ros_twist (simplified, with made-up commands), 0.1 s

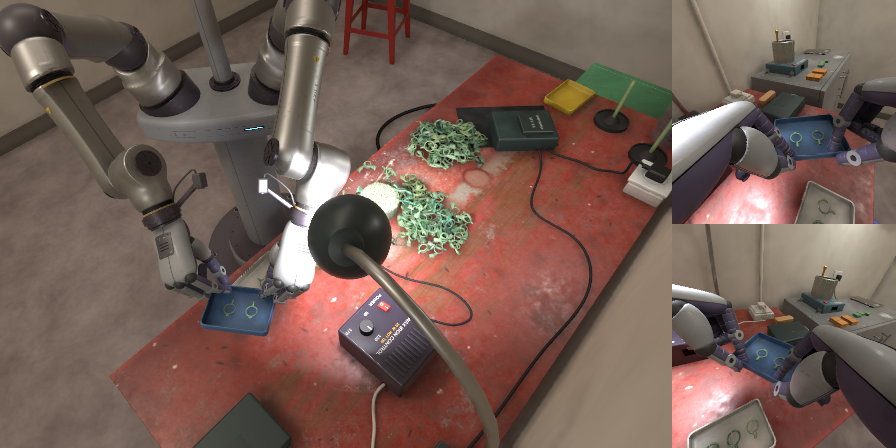R 670 50 116, 9 44 -89, 100 -7 7, 0, tips 17 40 137, 23 57 138, 6 33 85, -11 28 74. L 688 133 113, 2 -51 -86, -100 0 -2, 0, tips 17 -41 138, 23 -55 138, 5 -33 83, -11 -28 72. Camera 1075 261 817, -60 1 -80, 9 99 -6

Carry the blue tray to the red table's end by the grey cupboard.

right_twist: {linear: {x: 0.077, y: -0.162, z: -0.068}, angular: {x: -0.07, y: 0.01, z: -0.15}}
right_gripper: {position: 0.000}
right_thumb: {thumb_x: 0.000, thumb_y: 0.000, thumb_z: 0.000}
right_index: {index_x: 0.000, index_y: 0.000, index_z: 0.000}
right_middle: {middle_x: 0.000, middle_y: 0.000, middle_z: 0.000}
right_ring: {ring_x: 0.000, ring_y: 0.000, ring_z: 0.000}
left_twist: {linear: {x: 0.086, y: -0.167, z: -0.067}, angular: {x: -0.02, y: -0.03, z: -0.13}}
left_gripper: {position: 0.000}
left_thumb: {thumb_x: 0.000, thumb_y: 0.000, thumb_z: 0.000}
left_index: {index_x: 0.000, index_y: 0.000, index_z: 0.000}
left_middle: {middle_x: 0.000, middle_y: 0.000, middle_z: 0.000}
left_ring: {ring_x: 0.000, ring_y: 0.000, ring_z: 0.000}
